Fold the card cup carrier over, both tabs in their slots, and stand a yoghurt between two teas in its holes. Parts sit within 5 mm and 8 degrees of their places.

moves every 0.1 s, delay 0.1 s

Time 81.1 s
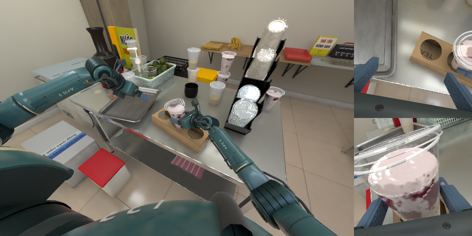C542 R499612379437538568573499569077e560592271 L455582377529580552588500452110e386553297 E518542

hold
R500498500
hold
hold
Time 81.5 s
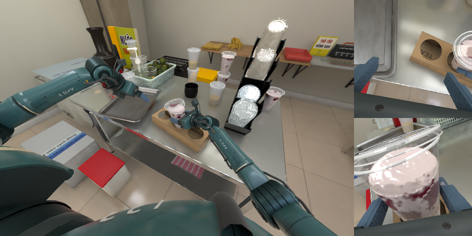C542 R499612379437538568573499569077e560592271 L455582377529580552588500452110e386553297 E518542

hold
hold
hold
hold
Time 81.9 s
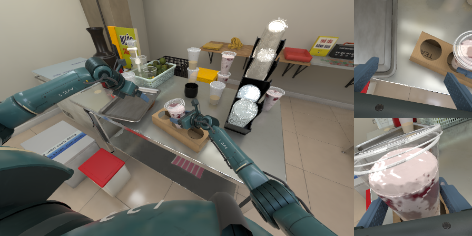C542 R499612379437538568573499569077e560592271 L455582377529580552588500452110e386553297 E518542

hold
hold
hold
hold
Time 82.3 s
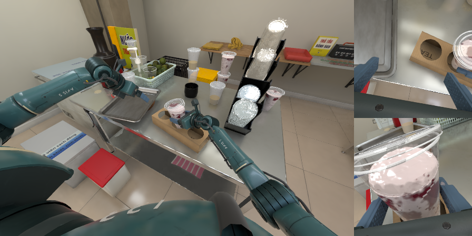C542 R499612379437538568573499569077e560592271 L455582377529580552588500452110e386553297 E518542

hold
hold
hold
hold
